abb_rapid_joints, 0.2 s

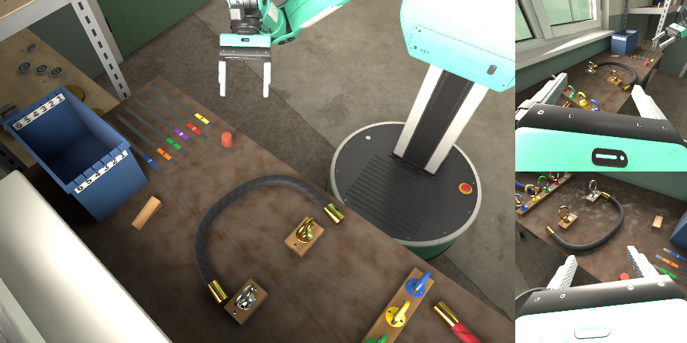R joints 2 42 22 135 -109 83 -13, 489 -341 189, 67 46 -58, 61 -79 8, 86. L joints 4 44 20 132 -81 61 -38, 483 275 275, 56 -81 -17, -82 -53 -20, 110. Torso joints 539. Camera 927 88 805, -39 -37 -84, -62 78 -6
T_ROB_R: MoveAbsJ [2.2,42.1,22.1,134.6,-109.2,82.5,-13.3], vmax, fine, tool0;
T_ROB_R: g_MoveTo 85.5;
T_ROB_L: MoveAbsJ [3.8,44.0,19.8,131.7,-81.5,61.3,-37.6], vmax, fine, tool0;
T_ROB_L: g_MoveTo 110.0;
Set_torso [539.3];

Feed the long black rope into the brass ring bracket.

T_ROB_R: MoveAbsJ [9.9,45.3,9.7,135.6,-112.8,85.5,-11.1], vmax, fine, tool0;
T_ROB_R: g_MoveTo 79.5;
T_ROB_L: MoveAbsJ [3.9,44.1,19.9,131.7,-81.4,61.3,-37.5], vmax, fine, tool0;
